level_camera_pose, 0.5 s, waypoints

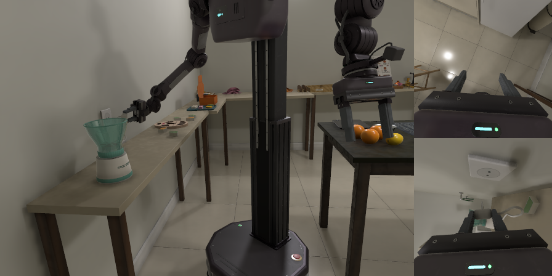R -405 220 1282, -47 9 -88, -16 97 19, 39. L 337 167 558, 4 94 -34, -99 -1 -13, 76. Base. Camera 383, -2 26 96, 100 6 0
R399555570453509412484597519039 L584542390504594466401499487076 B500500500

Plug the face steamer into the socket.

R395555572439500421500600500000 L584542389504594466401499487076
